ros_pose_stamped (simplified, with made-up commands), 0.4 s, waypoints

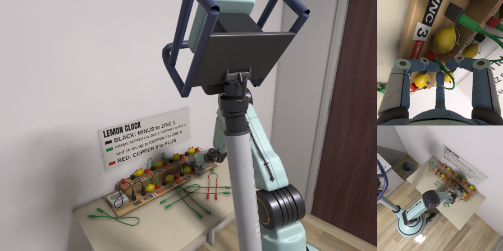R 558 -173 51, 81 0 -59, 59 -1 81, 18, tips 0 -11 127, 16 11 133, -17 10 133. Base. Camera -300 563 697, 72 -60 -34, -65 -76 -4
pose: {position: {x: 0.5580, y: -0.1735, z: 0.0514}, orientation: {x: 0.634, y: 0.626, z: 0.322, w: 0.320}}
gripper: {position: 0.0177}
thumb: {thumb_x: 0.0000, thumb_y: -0.0109, thumb_z: 0.1268}
index: {index_x: 0.0164, index_y: 0.0105, index_z: 0.1326}
middle: {middle_x: -0.0173, middle_y: 0.0105, middle_z: 0.1328}
base: {forward: 0.0000, left: 0.0000, turn_left: 0.000}

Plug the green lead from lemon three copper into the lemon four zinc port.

pose: {position: {x: 0.5540, y: -0.1735, z: 0.0561}, orientation: {x: 0.634, y: 0.626, z: 0.322, w: 0.320}}
gripper: {position: 0.0280}
thumb: {thumb_x: 0.0000, thumb_y: -0.0206, thumb_z: 0.1317}
index: {index_x: 0.0194, index_y: 0.0115, index_z: 0.1326}
middle: {middle_x: -0.0201, middle_y: 0.0120, middle_z: 0.1328}
